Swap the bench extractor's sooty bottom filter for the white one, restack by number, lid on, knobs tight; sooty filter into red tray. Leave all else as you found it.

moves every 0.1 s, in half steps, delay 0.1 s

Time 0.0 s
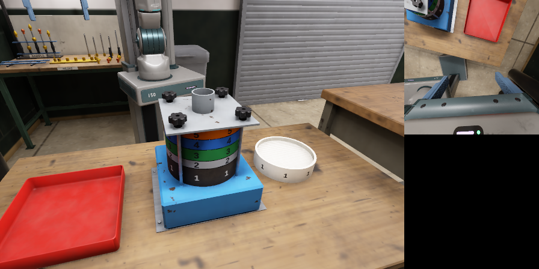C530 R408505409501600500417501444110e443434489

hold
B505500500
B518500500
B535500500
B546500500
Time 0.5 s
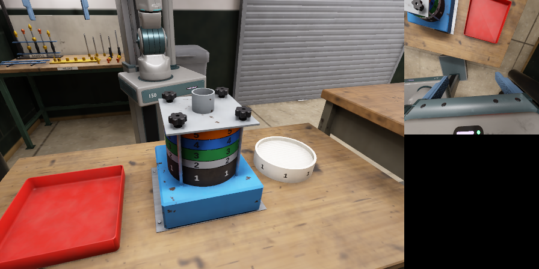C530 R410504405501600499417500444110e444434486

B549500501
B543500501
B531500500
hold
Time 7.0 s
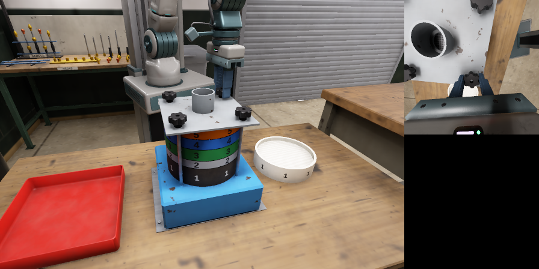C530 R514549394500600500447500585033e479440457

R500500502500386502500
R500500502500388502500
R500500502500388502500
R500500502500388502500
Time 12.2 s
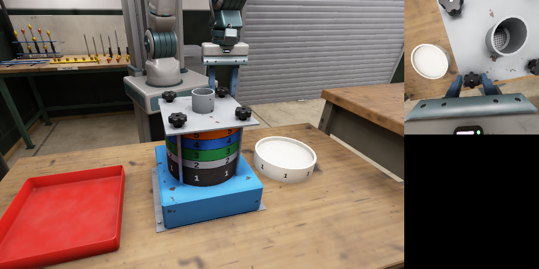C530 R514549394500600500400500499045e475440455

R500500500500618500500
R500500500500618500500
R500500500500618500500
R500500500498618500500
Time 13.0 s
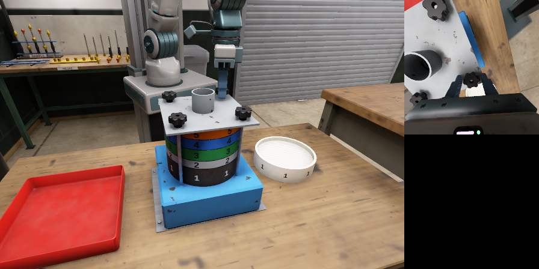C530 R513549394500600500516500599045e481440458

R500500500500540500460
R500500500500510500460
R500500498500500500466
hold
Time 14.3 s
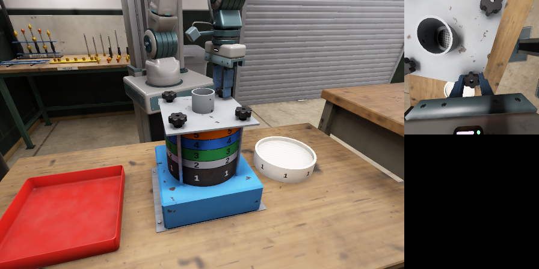C530 R513549394500600500446500584033e478440457

R500500500500382502500
R500500500500382502500
R500500500500382502500
R500500500500382502500
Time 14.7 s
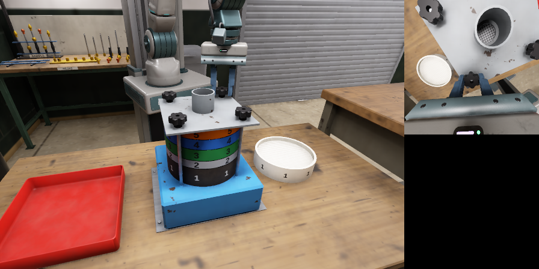C530 R513549394501600500400501502033e475440455

R500500500500382502500
R500500500500382502500
R500500500500382502500
R500500500500382502500
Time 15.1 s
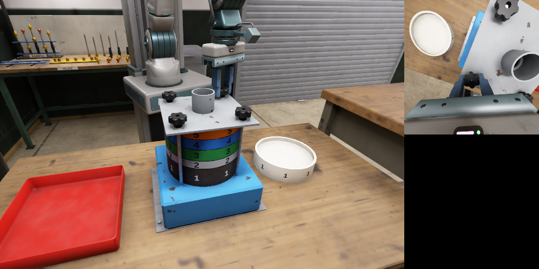C530 R513549394501600500434501425033e472440453

R500500500499382502500
R500500500498382500500
R500500498498382500500
R500500498498382500500
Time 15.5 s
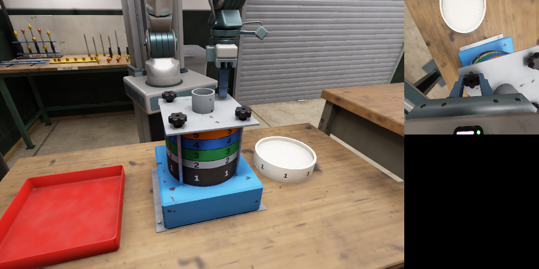C530 R513549394500600500515500401033e469440451

R500500498498382500500
R500500500498382500500
R500500500498382500500
R500500500500382500500
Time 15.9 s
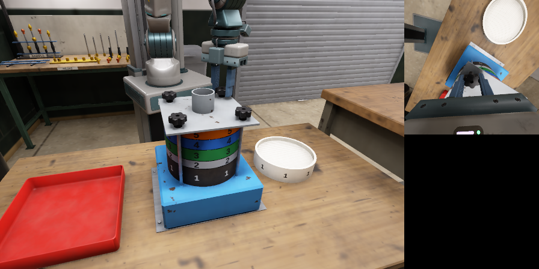C530 R513549394500600500586500448033e466441449

R500500500500412500500
R500500500500460500500
hold
hold
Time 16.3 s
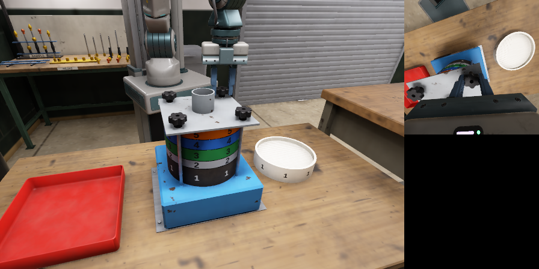C530 R513549394500600500600500507033e463441447

R500500500500500500512
hold
hold
hold
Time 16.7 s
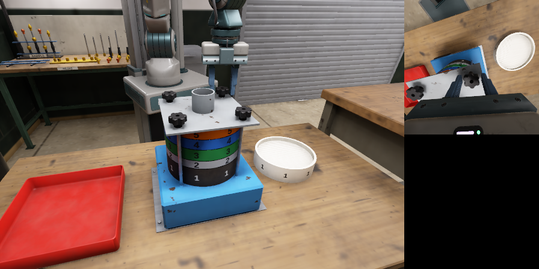C530 R513549394500600500600500507045e463441447

R500500500500512500500
R500500500500554500500
R500500500498594500500
R500500500498614500500
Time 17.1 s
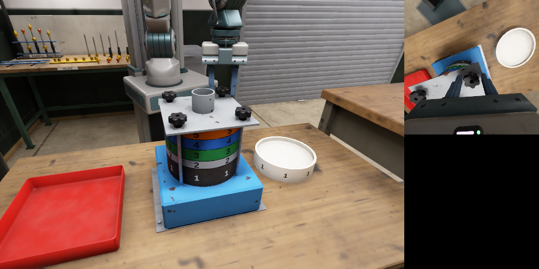C530 R513549394500600500600500499045e464441447

R500500500500618500500
R500500498500618498500
R500500498500618500500
R500500500500618500500
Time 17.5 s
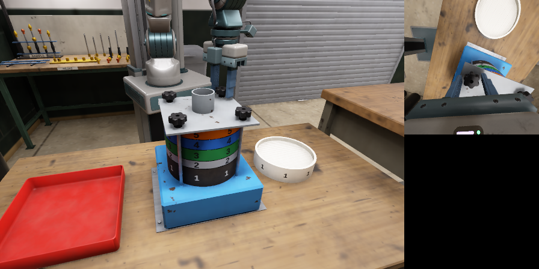C530 R513549394500600500558500419045e468440450

R500500500500618500500
R500500500500616500500
R500498500498616500500
R500498500498618500500
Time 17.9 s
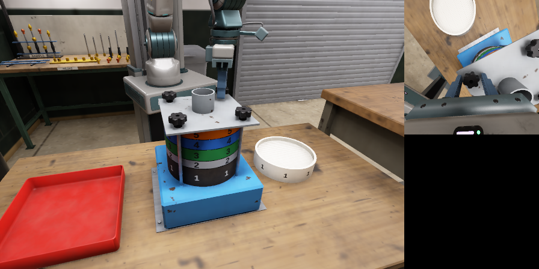C530 R513549394500600500475500403045e471440452

R500500502500618500500
R500502500500618500500
R500500500500618500500e507500504
R500500500500618498500
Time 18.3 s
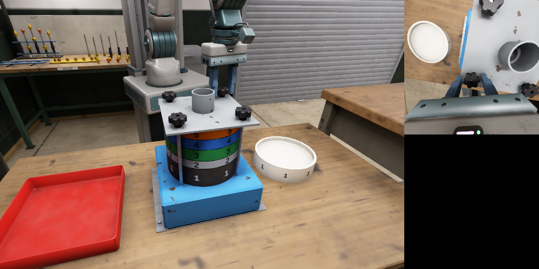C530 R513549394500600500410500457045e474440454

R498500500500618498500
R500500500500618500500
R500500500500618500500
R500500500500616500500
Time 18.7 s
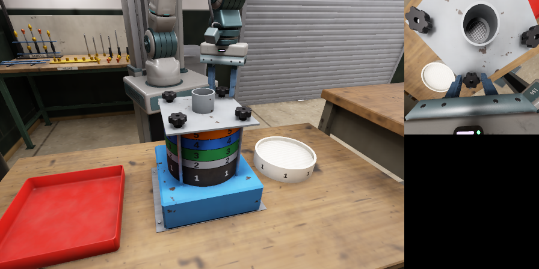C530 R513549394500600500409500541045e476440456

R500500500500616500500
R500500500498618500500
R500500500498618500500
R500498500500618500500
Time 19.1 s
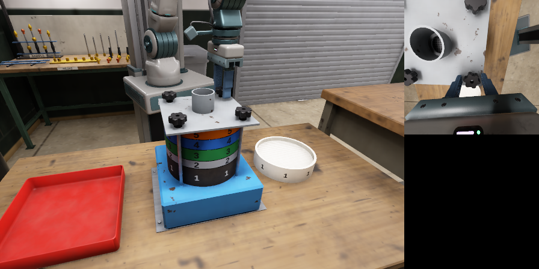C530 R513549394500600500473500596045e480440457

R500498500500606498500
R500500500498564500500
R498500500500522500460
R500500500500504500460
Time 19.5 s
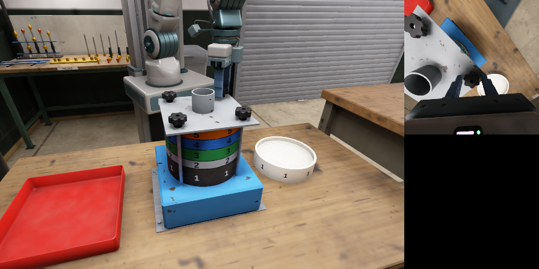C530 R513549394500600500542500591045e482440459

R500500498500500500466
hold
R500500498500488500500
R500500498500446500500
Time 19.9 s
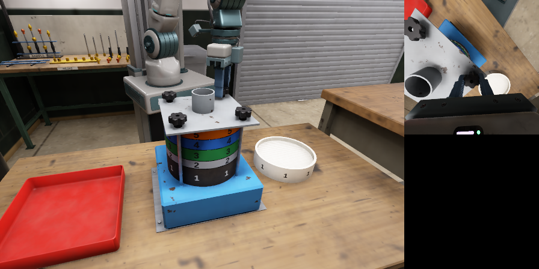C530 R513549394500600500544500590033e482440459

R500500500500404500500
R500500500500386500500
R500500500500382500500
R500500500500382500500
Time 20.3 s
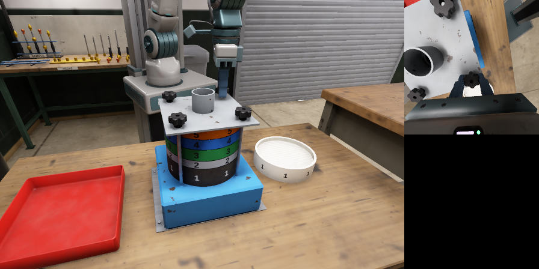C530 R513549394500600500487500599033e480440458

R500500500500382502500
R500500500500382502500
R500500500500382502500
R500500500500382502500
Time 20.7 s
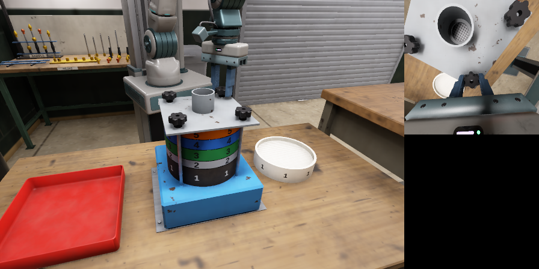C530 R513549394500600500415501553033e477440456

R500500500500382502500
R500500500500382502500
R500500500500382502500
R500500500500382502500
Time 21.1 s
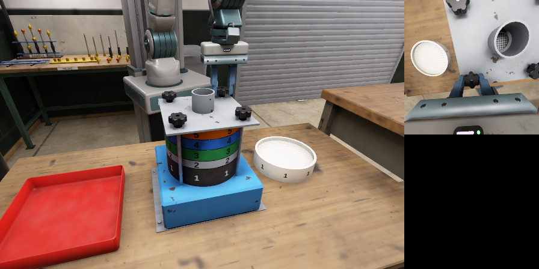C530 R513548394501600500405501470033e474440455

R500500500500382502500
R500500500500382502500
R500500500499382502500
R500500500499382502500
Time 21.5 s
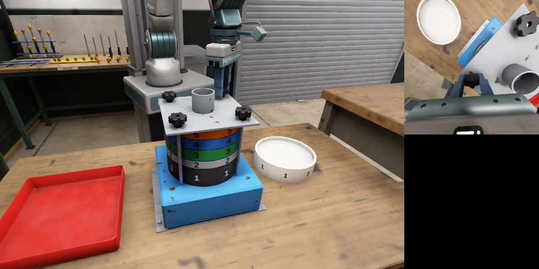C530 R513548394501600500462501408033e471440453

R500500498499382502500
R500500498498382500500
R500500498498382500500e478504487
R500500498498382500500
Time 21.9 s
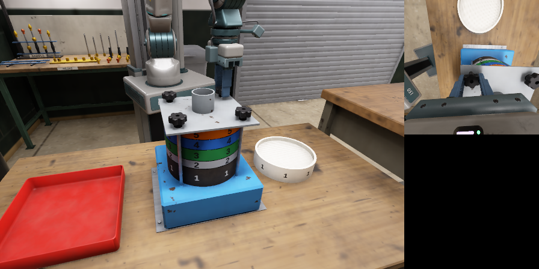C530 R513548394500600501546500411033e468440451

R500500500498382500500
R500500500498382500500
R500500500500394500500
R500500500500436500500
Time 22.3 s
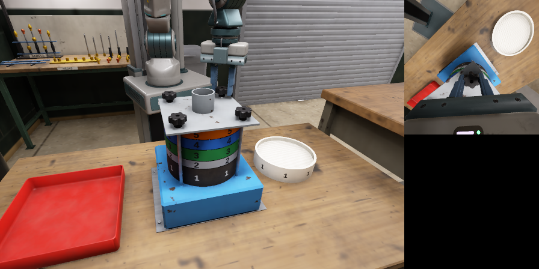C530 R513548394500600500598500479033e464441448

hold
R502500500500496500500
hold
hold
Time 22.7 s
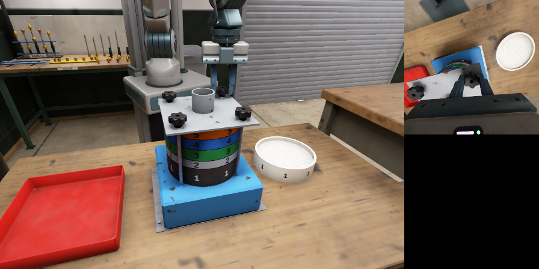C530 R513548394500600500600500507033e462441447

R500500498500500498512
hold
R500500500
hold
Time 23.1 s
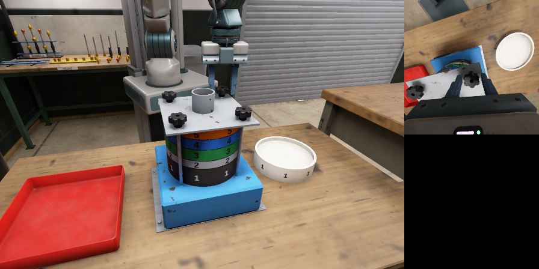C530 R513548394500600500600499508045e462441447

R500500500500512500500
R500500500500554500500
R500500500500596500500
R500500502500614502500
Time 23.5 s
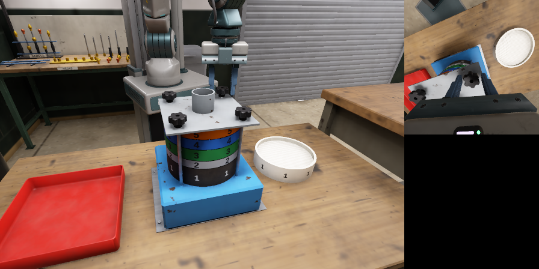C530 R513548394501600500600499491045e463441447

R500500500500618502500
R500500500498618500500
R498500500498618500500
R498500500500618500500
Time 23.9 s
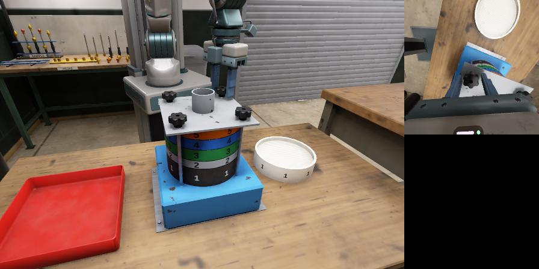C530 R514548394500600500558500419045e467440450

R500500498500618500500
R500500498500616500500
R500498500500616500500
R500500500498618500500
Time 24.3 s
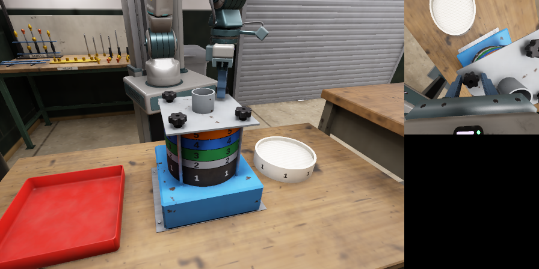C530 R513548394500600500475500403045e471440452

R500500500498618500500
R500500502500618498500
R500500500500618498500
R500500500500618500500
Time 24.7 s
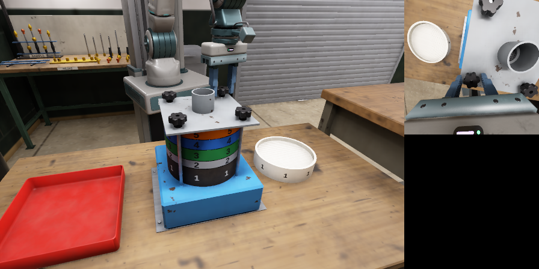C530 R513548394500600500410500457045e474440454

R500500500500618500500
R500500500500618500500
R500500500500618500500
R500500500500616500500
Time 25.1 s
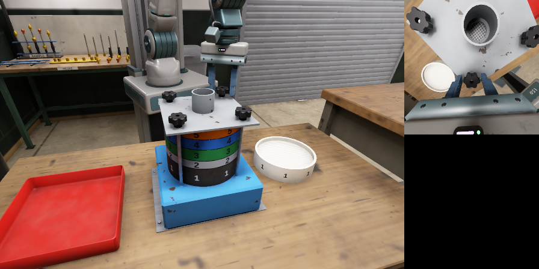C530 R513548394500600500409500541045e477440456

R500500500498616500500
R498500500498618500500
R500500500500618498500
R500500500500618498500
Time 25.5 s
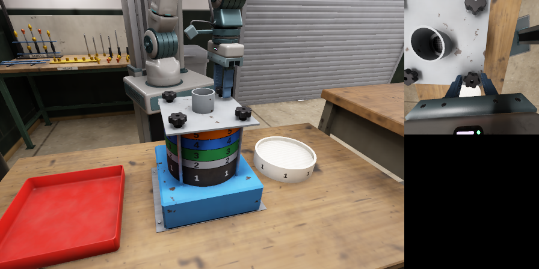C530 R513548394500600500473500596045e480440458

R500500500498606500500e507500504
R500500500498564500500
R500498498500524500460
R500498500500504500460
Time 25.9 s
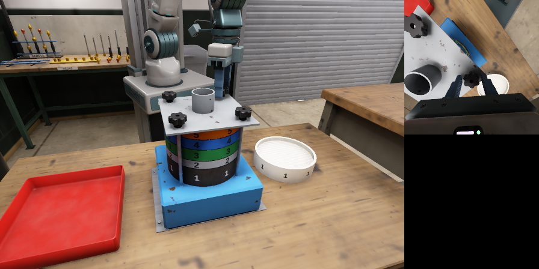C530 R513549394500600500542500591045e482440459

R500500500500498500464
hold
R500500500500488500500
R500500500500448500500
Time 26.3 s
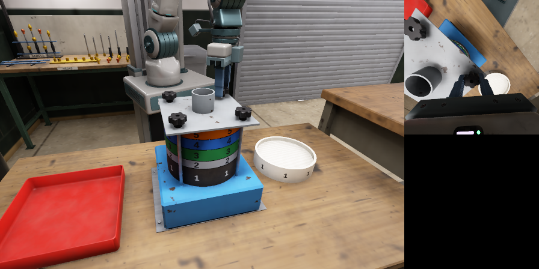C530 R513548394500600500543500590033e482440459

R500500500500406500500
R500500500500386500500
R500500498500382500500
R500500498500382502500
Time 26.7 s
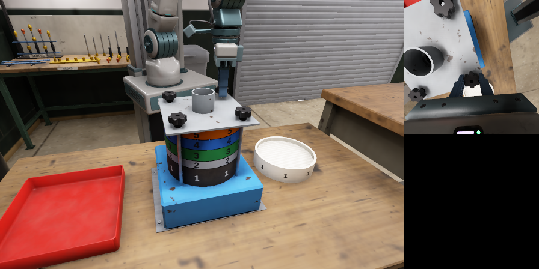C530 R513548394500600500498500600033e479440458

R500500498500382502500
R500500498500382502500
R500500498500382502500
R500500498500382502500
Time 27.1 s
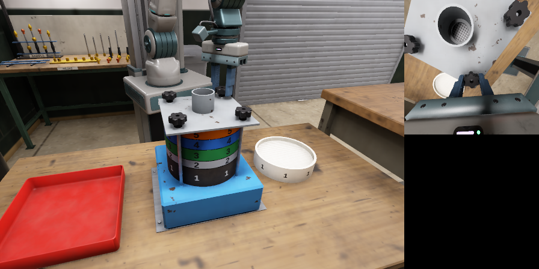C530 R513548394500600500422501563033e476440456

R500500498500382502500
R500500498500382502500
R500500498500382502500
R500500498500382502500
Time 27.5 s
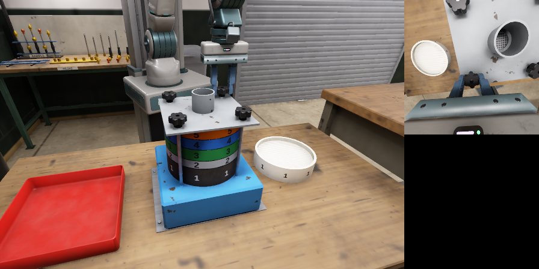C530 R513548394501600500405501470033e474440455

R500500498500382502500
R500500498499382502500
R500500498499382502500
R500500500499382502500
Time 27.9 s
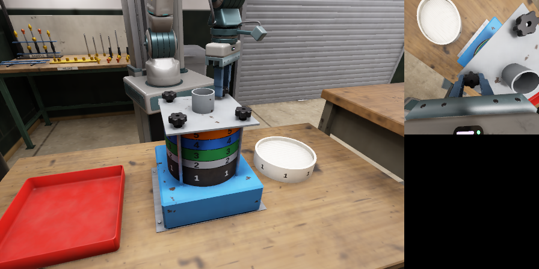C530 R513548394501600500462501408033e471440453

R500500500499382502500
R500500500498382500500
R500500500498382500500
R500500500498382500500
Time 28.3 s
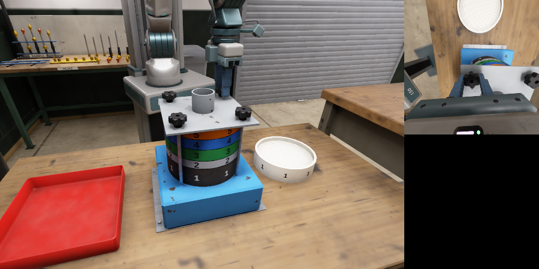C530 R513548394500600501546500411033e468440451

R500500500498382500500
R500500500498382500500
R500500500500392500500
R500500500500434500500
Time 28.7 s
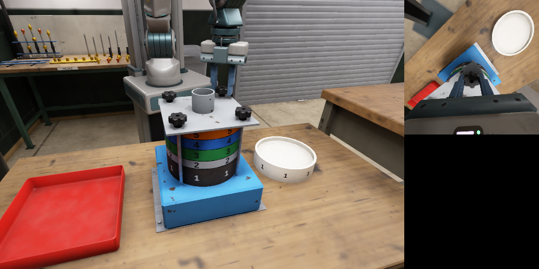C530 R513548394500600500598500479033e464441448

hold
hold
R500500500500500498512
hold
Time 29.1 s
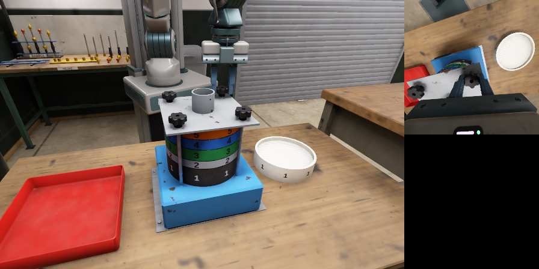C530 R513548394500600500600500508033e463441447

hold
R500500500500532500500
R500500500500578500500
R500500500500608500500
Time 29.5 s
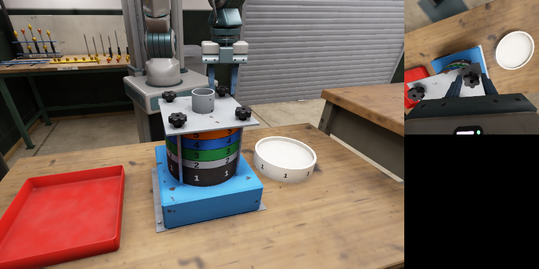C530 R513548394500600500600500499045e463441448

R500500500500616500500
R500500500500618500500
R500500500500618500500
R500500500500618500500
